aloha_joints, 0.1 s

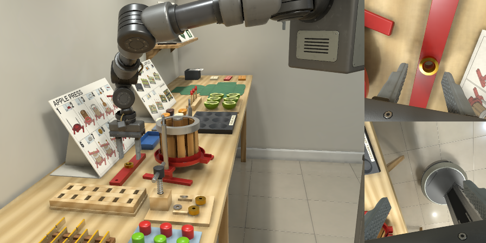R joints 136 35 -115 126 -71 32 -137, 419 -239 444, 0 0 -100, -70 -71 0, 110. L joints 81 46 -121 68 -52 7 68, 537 481 57, 0 0 -100, 75 66 0, 52. Torso joints 816. Base. Camera -499 947 511, 80 -53 -29, -56 -82 -5
[1.407, 0.794, -2.116, 1.184, -0.911, 0.125, 1.191, 0.47, 2.376, 0.612, -2.005, 2.203, -1.235, 0.552, -2.390, 1.00, 0.816, 0.000, 0.000, 0.000]

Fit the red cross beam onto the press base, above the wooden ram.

[1.366, 0.770, -2.118, 1.117, -0.881, 0.146, 1.167, 0.47, 2.375, 0.610, -2.006, 2.200, -1.235, 0.552, -2.391, 1.00, 0.816, 0.000, 0.000, 0.000]
